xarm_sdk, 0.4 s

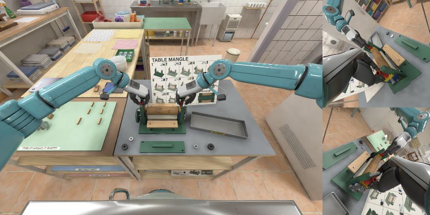R 500 -106 171, 17 0 -98, 1 100 0, 5, tips 15 32 124, 16 61 125, 6 44 71. L 500 92 173, 17 0 -99, 1 100 1, 7, tips 15 -29 124, 16 -59 125, 6 -44 73. Base. Head 0 50. Camera 116 0 596, 64 0 -77, 0 -100 0
right.set_servo_cartesian([500.5, -105.9, 171.4, 179.9, 10.0, 179.6])
right.set_gripper_position(46)
right.move_thumb(15.2, 32.3, 124.1)
right.move_index(16.1, 61.2, 125.3)
right.move_middle(6.4, 43.6, 71.1)
left.set_servo_cartesian([499.9, 91.7, 172.5, 179.7, 9.7, 179.6])
left.set_gripper_position(63)
left.move_thumb(15.4, -29.3, 124.4)
left.move_index(15.7, -59.1, 125.3)
left.move_middle(6.3, -43.7, 72.9)
base.move(0.0, 0.0, 0.0)
head.move(-0.1, 50.1)

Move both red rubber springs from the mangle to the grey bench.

right.set_servo_cartesian([500.5, -105.9, 177.4, 179.9, 10.0, 179.6])
right.set_gripper_position(0)
right.move_thumb(15.7, 37.2, 123.1)
right.move_index(16.0, 56.2, 124.3)
right.move_middle(6.4, 43.7, 66.2)
left.set_servo_cartesian([500.0, 91.8, 178.3, 179.7, 9.7, 179.6])
left.set_gripper_position(0)
left.move_thumb(16.1, -38.0, 122.6)
left.move_index(16.8, -52.4, 123.5)
left.move_middle(6.3, -43.7, 69.1)
base.move(0.1, -0.1, 0.0)
